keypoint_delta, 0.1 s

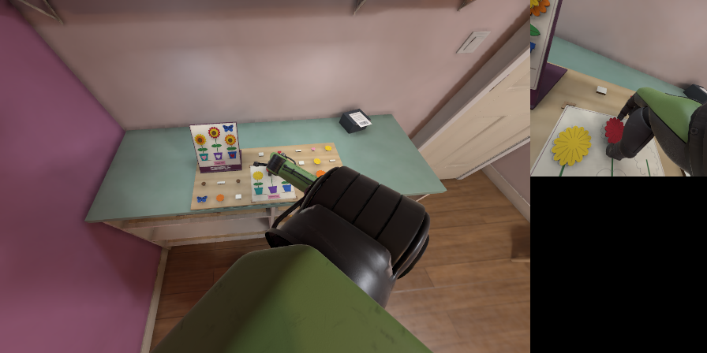R 30 727 512, -13 99 5, 22 -2 98, 33, tips 14 13 125, 15 77 126, 6 44 68, -10 41 61. Base. Head -46 57. Camera 756, 0 84 54, 100 0 0

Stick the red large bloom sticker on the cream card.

R500500500503501515497501485t500503500i500497500m500500500r500500500 B500500500
